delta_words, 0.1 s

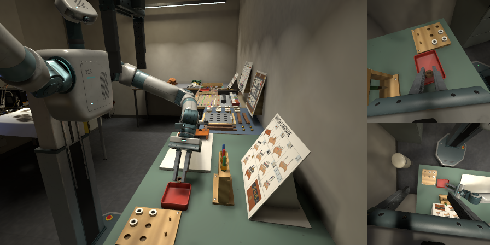R -132 16 521, 0 100 0, 20 0 98, 128. L -29 458 704, -19 81 -56, -94 0 33, 25. Base. Camera 528, -1 30 95, 100 3 0

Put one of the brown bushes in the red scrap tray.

R right 0 tipaway 0 L right 1 down 11 close 25 B500500500
